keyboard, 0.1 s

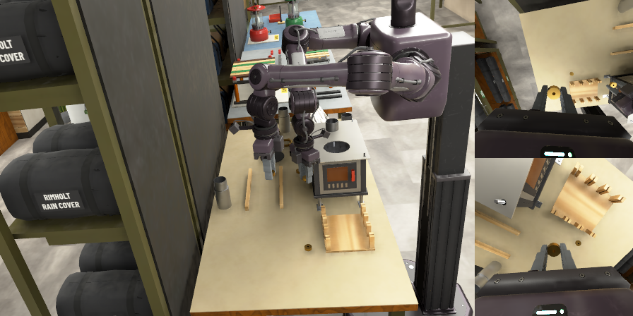R 127 849 1343, -1 100 0, 50 0 -87, 25. L 4 669 1107, 0 100 0, 31 0 95, 25. Base. Camera 1061, -7 48 87, 99 14 0

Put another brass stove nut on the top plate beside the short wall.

R> d4 r12 w19 q10 x25 L> x25
